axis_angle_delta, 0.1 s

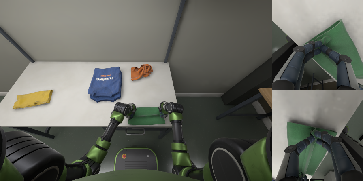R 422 -210 839, -9 -1 -100, -90 -42 8, 0, tips 0 -16 144, 12 0 146, -12 1 145. L 410 42 838, -9 0 -100, 75 -66 -7, 0, tips 0 16 143, 12 3 144, -12 3 143. Base. Head 0 57. Camera 102 0 1705, 54 0 -84, 0 -100 0

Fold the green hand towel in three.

right position: 0.0 0.0 -0.1; rotation: 0.02 1.00 0.00 0.6; thumb: 0.0 1.2 -0.7; index: 0.0 -0.3 -0.4; middle: 0.0 -0.2 -0.3
left position: 0.0 0.0 -0.1; rotation: 0.15 0.99 -0.01 0.3; thumb: 0.0 -1.0 -0.5; index: 0.0 -0.2 -0.2; middle: 0.0 -0.3 -0.2
